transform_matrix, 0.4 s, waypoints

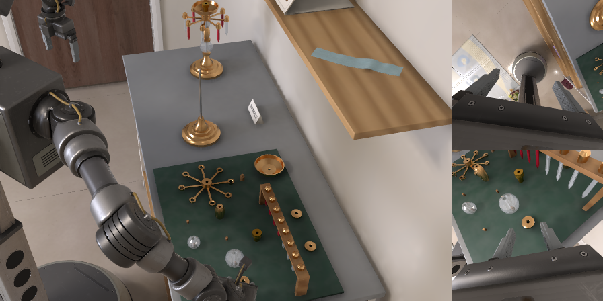R 151 -705 62, 68 23 -70, 32 -95 0, 53. L 368 121 364, 0 0 -100, 0 -100 0, 110. Base. Camera -570 -1138 1312, 61 41 -68, 57 -82 1
right matrix: 0.660 0.324 0.677 0.151 0.228 -0.946 0.231 -0.705 0.716 0.002 -0.698 0.062; gripper: 0.053
left matrix: 1.000 0.001 0.000 0.368 0.001 -1.000 -0.001 0.121 0.000 0.001 -1.000 0.364; gripper: 0.110
base: 0.000 0.000 0.000

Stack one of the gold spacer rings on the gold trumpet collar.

right matrix: 0.661 0.324 0.677 0.188 0.227 -0.946 0.230 -0.692 0.715 0.002 -0.699 0.027
left matrix: 1.000 0.001 0.000 0.368 0.001 -1.000 -0.001 0.120 0.000 0.001 -1.000 0.364
